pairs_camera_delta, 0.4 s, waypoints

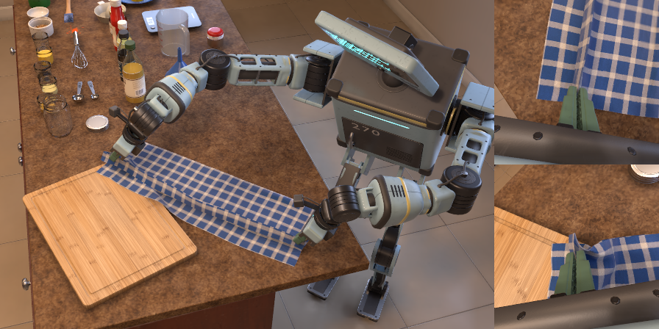R -388 -25 1785, -56 46 69, 34 -63 70, 3. L 137 194 1602, -45 49 75, 47 -59 66, 3. Camera 1273, 3 -73 -68

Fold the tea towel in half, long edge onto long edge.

R: position x=+0 y=+2 z=-1 rotation rx=+0.1 ry=+0.0 rz=+0.0 grip=+3 | L: position x=+0 y=+0 z=+0 rotation rx=+0.0 ry=+0.1 rz=+0.0 grip=+3
